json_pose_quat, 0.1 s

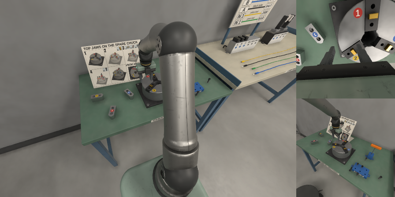R 582 -84 947, 0 0 -100, -4 -100 0, 58. Camera 4 123 1487, 60 -23 -77, -36 -93 0
{"arm": {"position": [0.582, -0.084, 0.947], "rotation": [0.001, 1.000, -0.021, 0.000], "gripper": 0.058}}

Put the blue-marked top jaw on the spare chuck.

{"arm": {"position": [0.596, -0.023, 0.931], "rotation": [0.001, 0.996, 0.091, 0.001]}}
